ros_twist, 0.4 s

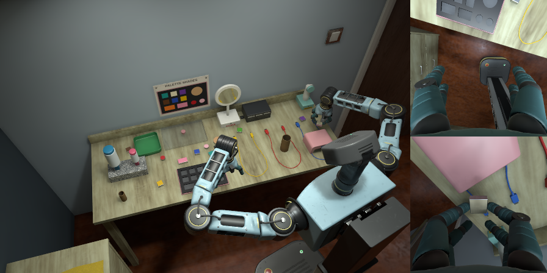R 539 -436 99, 13 -13 -98, 72 69 0, 27, tips 19 -22 131, 19 22 132, -19 19 131, -19 -20 131. L 406 240 248, 0 0 -100, 0 -100 0, 112, tips 19 66 131, 19 -66 131, -19 -66 131, -19 66 131. Base. Camera -233 622 1440, 57 -27 -78, -48 -88 -5

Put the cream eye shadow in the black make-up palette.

right_twist: {linear: {x: -0.006, y: 0.036, z: 0.006}, angular: {x: 0.01, y: 0.01, z: 0.02}}
right_gripper: {position: 0.011}
right_thumb: {thumb_x: 0.000, thumb_y: 0.002, thumb_z: -0.003}
right_index: {index_x: 0.000, index_y: 0.003, index_z: -0.001}
right_middle: {middle_x: 0.000, middle_y: 0.000, middle_z: 0.000}
right_ring: {ring_x: 0.000, ring_y: 0.000, ring_z: 0.000}
left_twist: {linear: {x: 0.000, y: 0.001, z: 0.000}, angular: {x: 0.00, y: 0.00, z: 0.00}}
left_gripper: {position: 0.112}
left_thumb: {thumb_x: 0.000, thumb_y: 0.000, thumb_z: 0.000}
left_index: {index_x: 0.000, index_y: 0.000, index_z: 0.000}
left_middle: {middle_x: 0.000, middle_y: 0.000, middle_z: 0.000}
left_ring: {ring_x: 0.000, ring_y: 0.000, ring_z: 0.000}
cmd_vel: {linear: {x: 0.000, y: 0.000}, angular: {z: 0.000}}
